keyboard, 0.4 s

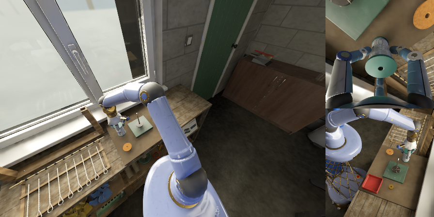R -309 661 428, 0 100 -1, -58 -1 -81, 48, tips 0 -31 146, 29 18 147, -27 17 146. Base. Camera 743, 0 73 68, 100 0 0

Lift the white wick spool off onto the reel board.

> r2 z24 thumb 0 -16 0 index 13 6 0 middle -13 6 0
